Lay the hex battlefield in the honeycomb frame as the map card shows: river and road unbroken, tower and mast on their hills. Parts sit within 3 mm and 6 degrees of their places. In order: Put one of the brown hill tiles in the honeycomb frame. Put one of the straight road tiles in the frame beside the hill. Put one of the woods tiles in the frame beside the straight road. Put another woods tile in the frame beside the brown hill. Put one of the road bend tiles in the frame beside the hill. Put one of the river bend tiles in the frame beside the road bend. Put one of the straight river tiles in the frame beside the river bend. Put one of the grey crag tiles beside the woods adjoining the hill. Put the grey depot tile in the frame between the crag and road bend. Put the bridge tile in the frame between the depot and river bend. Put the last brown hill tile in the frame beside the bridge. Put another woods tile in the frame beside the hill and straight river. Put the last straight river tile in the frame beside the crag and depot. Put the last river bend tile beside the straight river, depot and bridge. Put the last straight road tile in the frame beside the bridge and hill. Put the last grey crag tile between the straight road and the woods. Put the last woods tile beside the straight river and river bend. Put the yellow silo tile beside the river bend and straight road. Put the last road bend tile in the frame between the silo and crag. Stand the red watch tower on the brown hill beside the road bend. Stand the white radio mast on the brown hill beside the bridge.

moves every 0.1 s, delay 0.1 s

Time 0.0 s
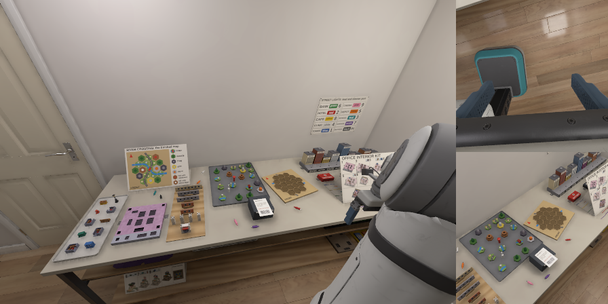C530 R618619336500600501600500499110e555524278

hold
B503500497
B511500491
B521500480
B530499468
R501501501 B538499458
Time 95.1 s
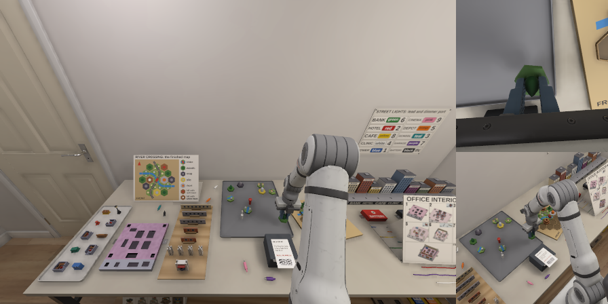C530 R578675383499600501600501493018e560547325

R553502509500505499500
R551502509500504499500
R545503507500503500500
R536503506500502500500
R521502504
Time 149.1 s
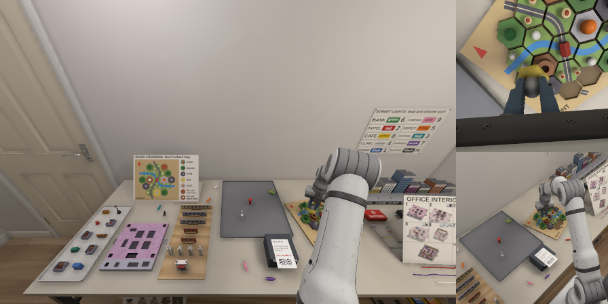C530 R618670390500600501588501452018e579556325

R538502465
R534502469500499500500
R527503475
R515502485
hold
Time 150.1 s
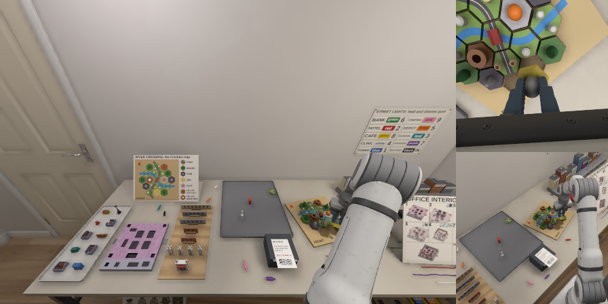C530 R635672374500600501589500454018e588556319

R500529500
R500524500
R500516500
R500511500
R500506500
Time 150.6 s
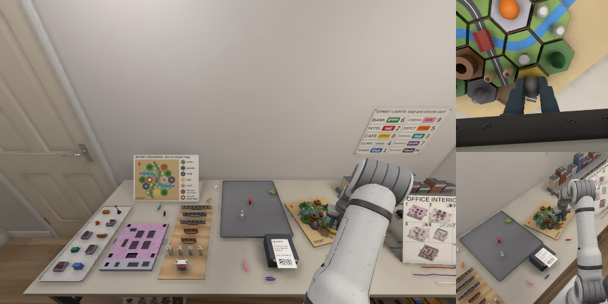C530 R635684374500600501589500454018e591562322

R500503500500499500510
R500501500500499500509
hold
hold
hold
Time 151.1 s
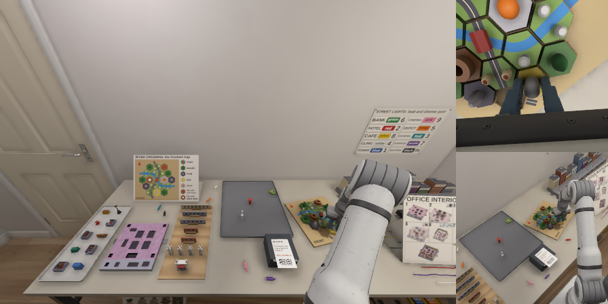C530 R635685373500600501589500454027e591563322

hold
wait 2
R500485500
R498471502
R490466511500498500500
R480471523500496500500
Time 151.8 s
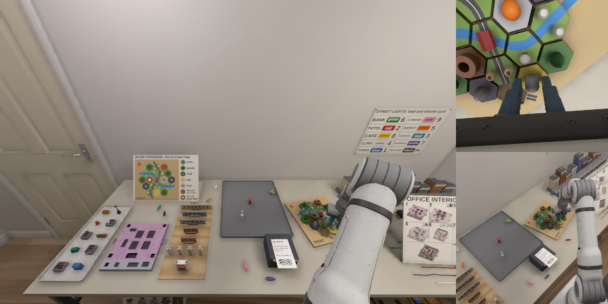C530 R635677374500600501589500454027e588558321

R471481533500493500500
R465490538500490500500
R464497539500488500500
R464500540500487500500
R464500540500486500500
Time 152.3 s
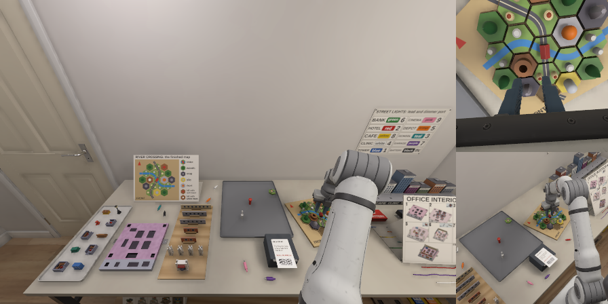C530 R618670392501600501595500470027e578558328

R463500540500485500500
R464500540500485500500
R464500539500485500500
R464500539501485501500
R464501540501485501500
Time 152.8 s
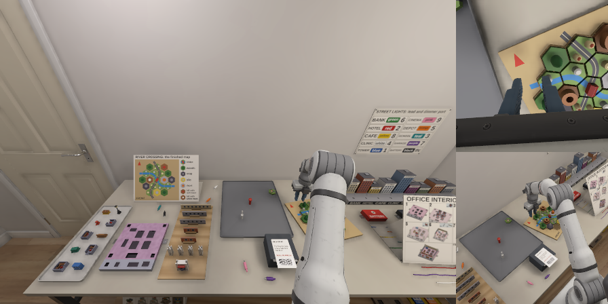C530 R599671413501600500600499497027e568566339

R464504540500485500500
R464507540500486500500
R464511539501488500500
R467515536501490500500
R472520529500492500500
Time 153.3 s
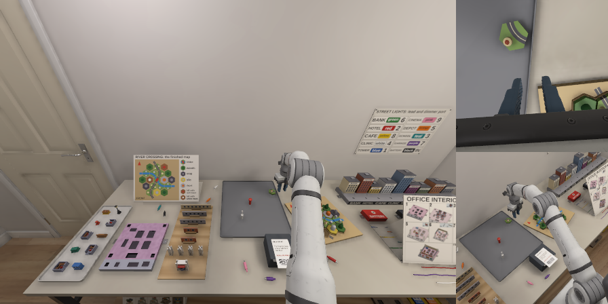C530 R580674434500600501598500521027e559582351

R480522522500495500500
R489514512501497500500
hold
R500499500
hold
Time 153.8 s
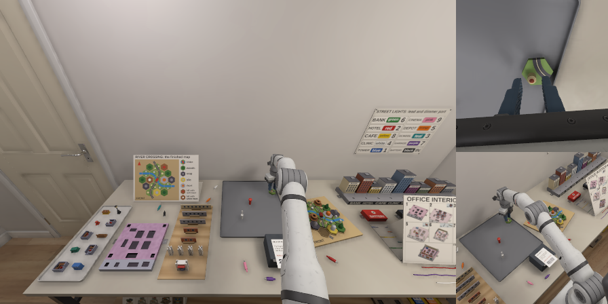C530 R572681442500600501596499528027e556591355

R500502500
R500507500
R500513500500500501500
R500514500
R501509500
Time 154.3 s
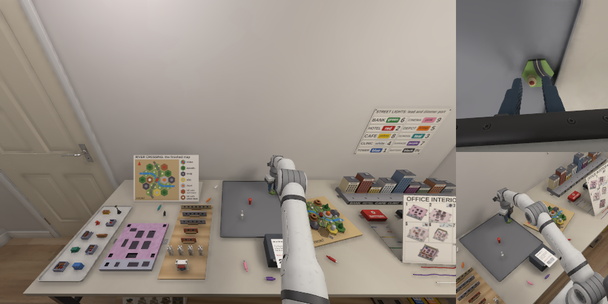C530 R572685442500600501596500528027e556594356

R500504499
R500503499
hold
R500500500
R500499500500500500473
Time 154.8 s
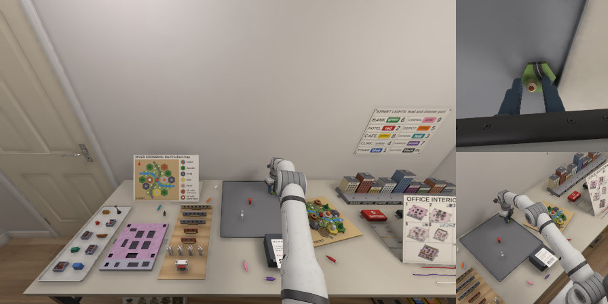C530 R572687442499600501596500528027e556595356

hold
hold
hold
hold
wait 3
R501485498
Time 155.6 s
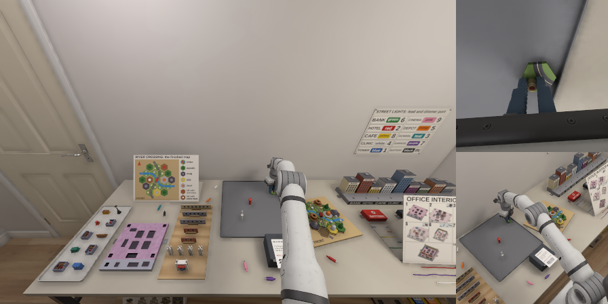C530 R572687442499600501596500528013e556595356

R504470495500502500500
R511461484500505500500
R518464473500507500500
R525473463500509500500
R528484457499510500500
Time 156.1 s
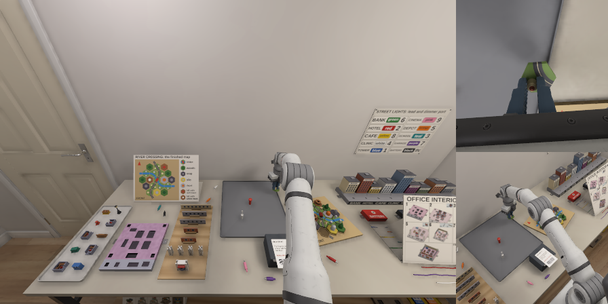C530 R578672434500600502598500521013e559575348

R530493455499511500500
R530497455499512500500
R530499454500512500500
R531500454500512500500
R531500454499513500500
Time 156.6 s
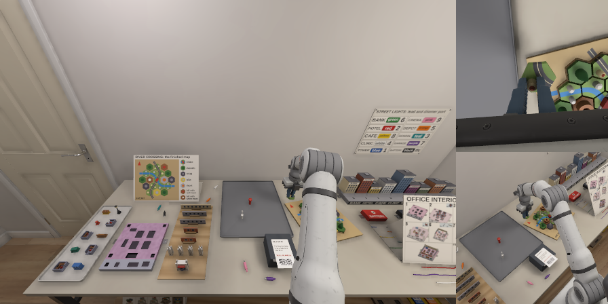C530 R594669410500600502600500500013e567560335

R530500454499513500500
R530500454500512499500
R530501454500511499500
R530502454499510500500
R530504455499508500500
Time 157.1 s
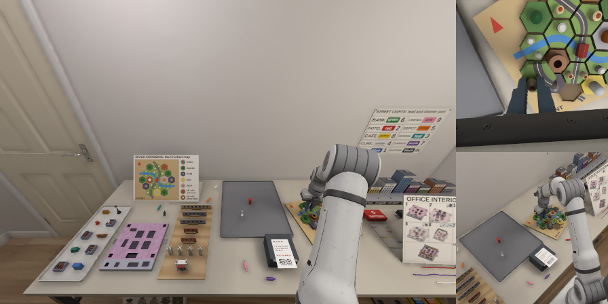C530 R610670386500600501598500478013e575551323

R526507461500506500500
R521508468500504500500
R512505482
hold
R500500500
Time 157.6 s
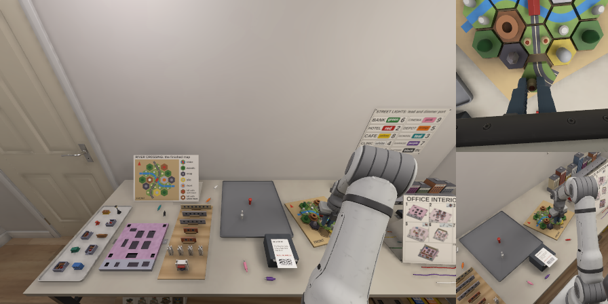C530 R621673370500600501595500470013e580549317

hold
R500502500500501500500
R499512500
R499523500
R500525500
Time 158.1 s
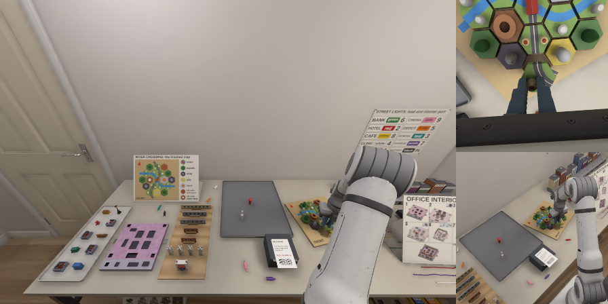C530 R621676370500600501595500469013e582552319

R500521500
R500514499
R500510499
R500505500
R500503500500500500510
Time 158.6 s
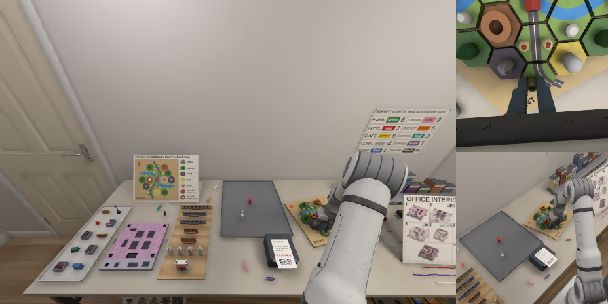C530 R621685370500600501595500469013e584556321

R500501500500500500509
R500501500
hold
hold
hold
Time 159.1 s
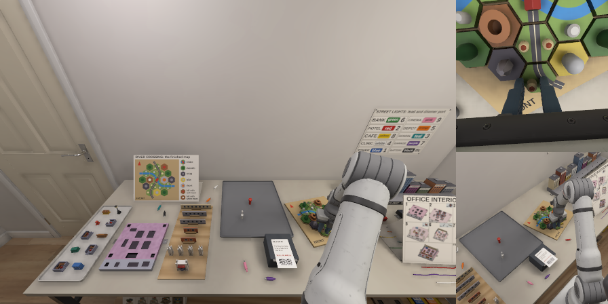C530 R621685370500600501595500469022e584556322

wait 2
R500485500
R497470502500500500512
R483467509
R467474517
R457485524499501500500
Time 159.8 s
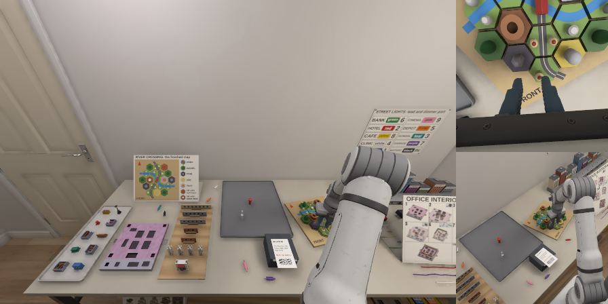C530 R614674374500600501595500469034e577549319

R453492527
R452498527
R451499528
R451500527501501500500
R451500527
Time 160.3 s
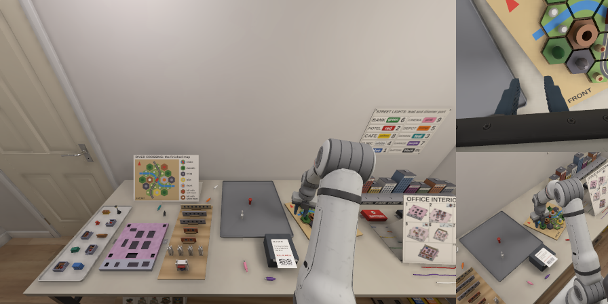C530 R588672388501600501595499468034e563549326

R451500527500501501500
R451500527500501501500
R451500527
R451500527500501500500
R452501527
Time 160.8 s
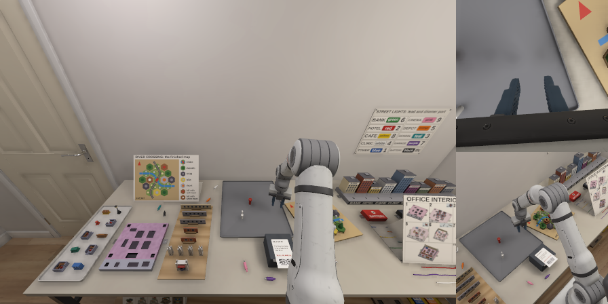C530 R565672401500600501594500466034e553551332

R452502527500501501500
R452504527501501501500
R453506527
R458509523
R467510518
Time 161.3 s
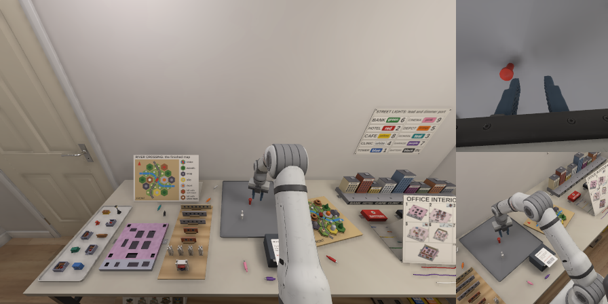C530 R538675416500600501594500465034e538560341

R481507510
hold
hold
R501499500500501500500
hold
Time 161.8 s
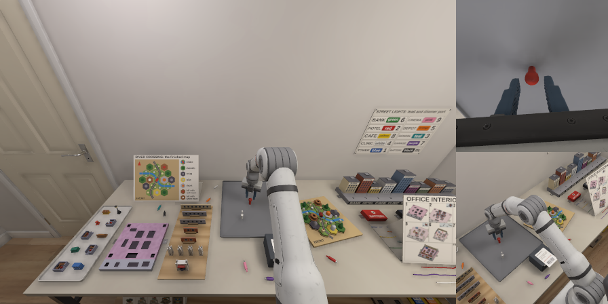C530 R533676418500600501593500464034e535563343

R500500500
R500501499
R500509499
R500517500
R500517500
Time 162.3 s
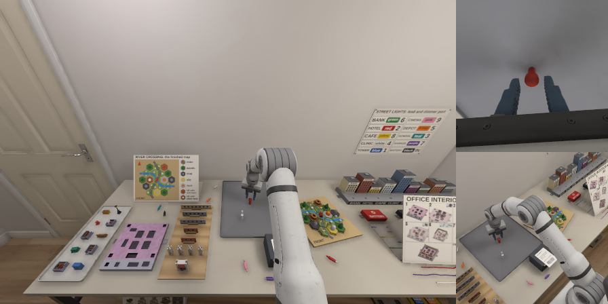C530 R533680418500600501593500464034e535565345

R500511500
R500505499
R500503500
hold
hold
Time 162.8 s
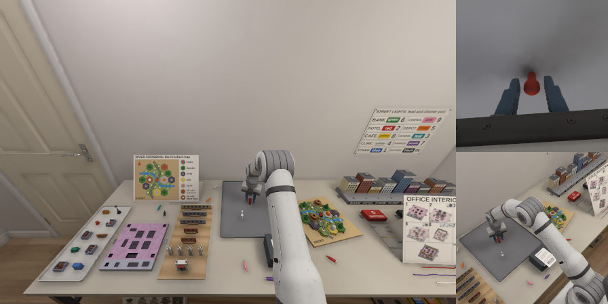C530 R533684418500600501593500464034e535567346

R500499500500499500466
hold
hold
hold
hold
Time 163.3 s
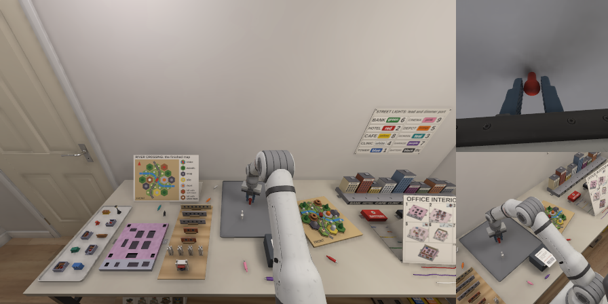C530 R533683418500600501594500465021e535567346

hold
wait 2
R501485500
R505470500
R516460499
R529462499
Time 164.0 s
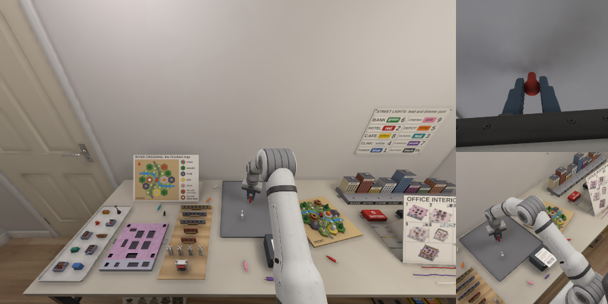C530 R534675419500600501594500465020e537561342

R541470499
R549481498500499500500
R553491498
R554497499500499500500
R554500499
